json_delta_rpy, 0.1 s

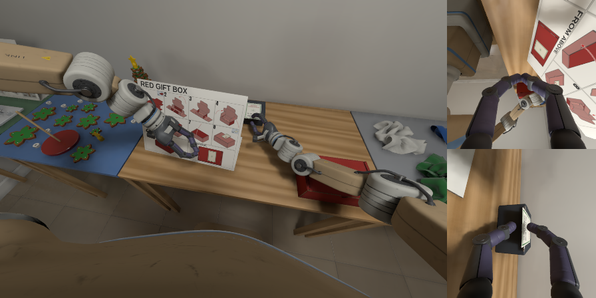R 617 -36 876, 79 57 -21, 26 0 97, 18, tips 0 -18 146, 0 17 146. L 353 158 954, 0 -58 -82, 100 1 0, 0, tips 0 6 146, 0 -7 146. Base. Head 10 55. Camera 92 14 1372, 56 10 -82, 17 -99 0

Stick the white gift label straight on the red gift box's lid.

{"right": {"position": {"x": 0.7, "y": -0.1, "z": 0.1}}}
